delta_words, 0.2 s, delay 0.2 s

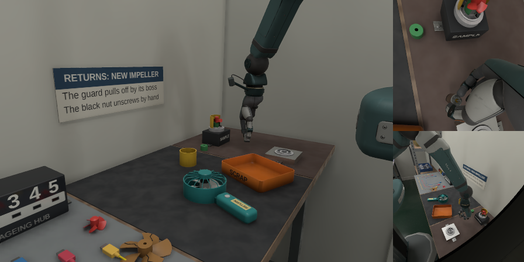R 176 240 853, 1 82 -58, -4 58 82, 0, tips 17 39 123, 18 63 108, 6 43 74. Camera 1111, 0 25 97, 100 -1 0

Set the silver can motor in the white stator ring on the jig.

R right 35 up 4 near 4 tipaway 2 ccw 17t501507498i500497499m500500501
